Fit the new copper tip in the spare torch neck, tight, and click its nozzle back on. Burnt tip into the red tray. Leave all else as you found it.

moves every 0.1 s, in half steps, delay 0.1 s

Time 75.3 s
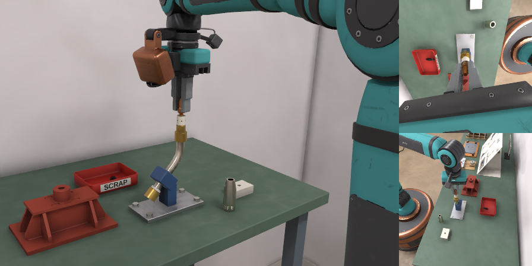C517 R490554460500600500565500424013

R501498498500634500500
R501498498500634500500
R500498498500634500500
R500498498500634500500
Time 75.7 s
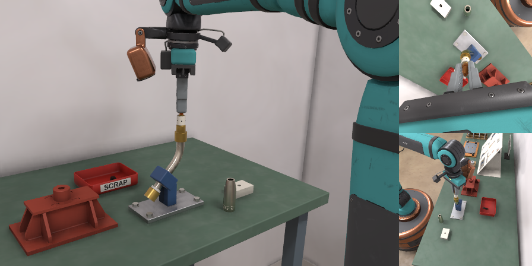C517 R490554460500600500488500401013

R500498498500634500500
R502498499500634500500
R502498499500632500500
R501498498500632500500
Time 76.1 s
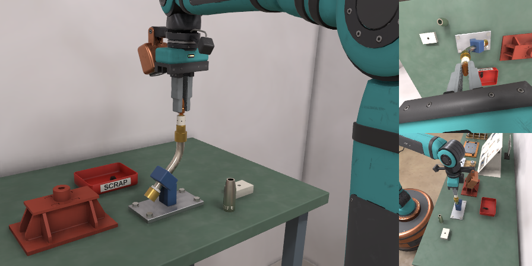C517 R490554460500600500418500443013

R501498498500634500500
R501498498500634500500
R500498498500634500500
R502498500500634500500
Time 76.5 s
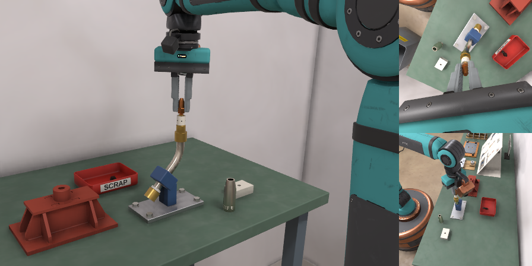C517 R490554460500600500403500523013

R502498499500634500500
R502498499500634500500
R501498499500632500500
R501498498500632500500
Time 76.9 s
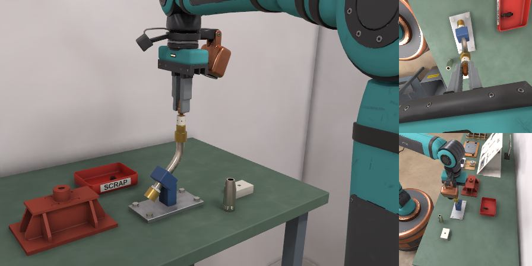C517 R490554460500600500452500588013

R501498498500634500500
R502498498500634500500
R502498498500632500500
R502498500498622500500
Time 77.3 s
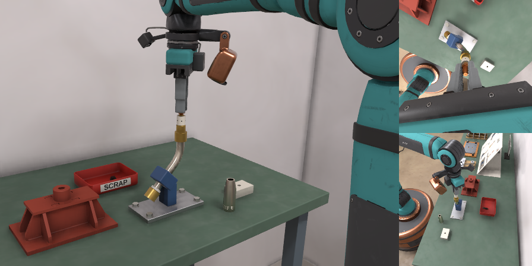C517 R490554460500600500532500595013

R502498499500606500500
R502498499500568500500
R501498499500532500500
hold
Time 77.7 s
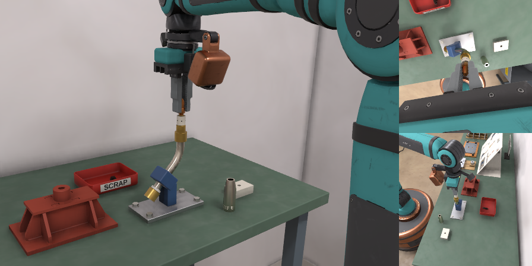C517 R490555460500600500579500561013

hold
hold
R501498498500500500514
R501498498500500500509
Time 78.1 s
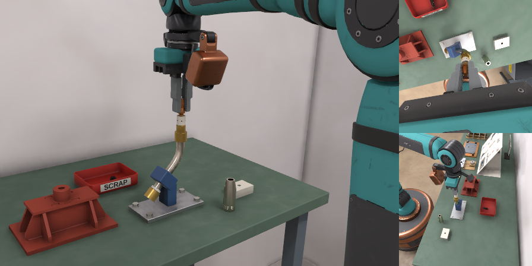C517 R490555460500600500580500560023

hold
hold
R500498497500480500500
R501498498500448500500
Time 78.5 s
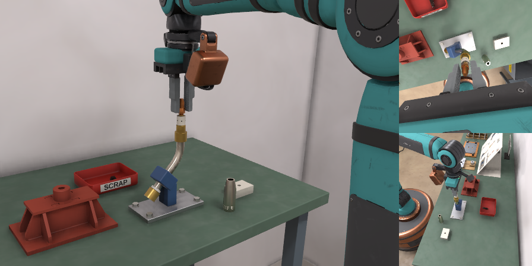C517 R490555460500600500579500562022

R501498498500410500500
R501498499500386500500
R500498497500372500500
R501498497500368500500
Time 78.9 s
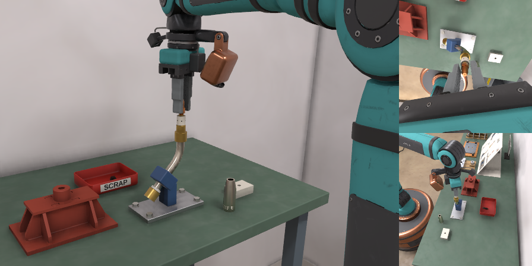C517 R490555460500600500527500596022

R499498498500366500500
R500498498502366500500
R500498498502366500500
R501498496502366501500
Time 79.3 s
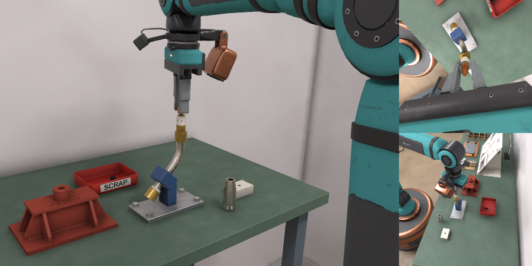C517 R490555460500600500446500584022

R501496498500366500500
R500496497500366500500
R501496497500368500500
R501498497501368502500
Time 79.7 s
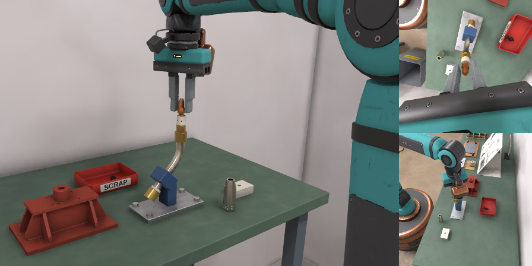C517 R490555460500600500401500516022

R502498498500368502500
R500498498500366500500
R500498498500366500500
R501498498500366500500
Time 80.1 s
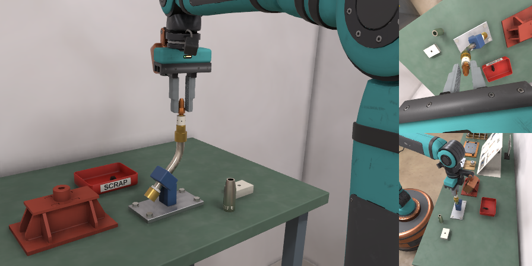C517 R490555460500600500422500438022

R501498498500366500500
R500498497500366500500
R499498498500366500500
R499498498500368500500
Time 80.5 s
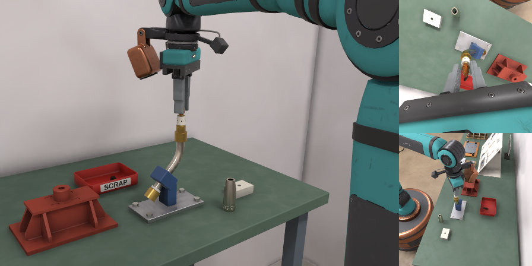C517 R490555460500600500494500400022

R500498498500368500500
R500496498500366500500
R501496498500372500500
R501496498500384500500
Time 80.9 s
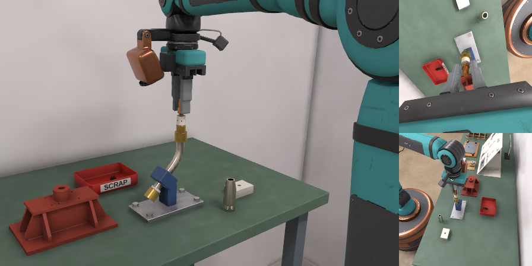C517 R490555460500600501570500428022

R501498499499412499500
R500498497499450498500
hold
R501498497
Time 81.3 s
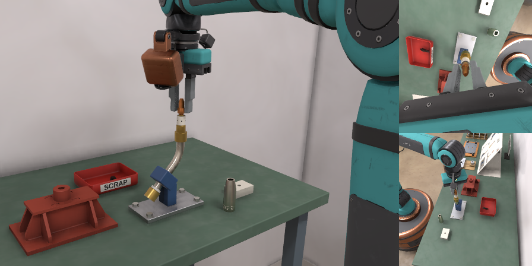C517 R490555460500600500592500461022

R501498497500502500478
hold
hold
hold
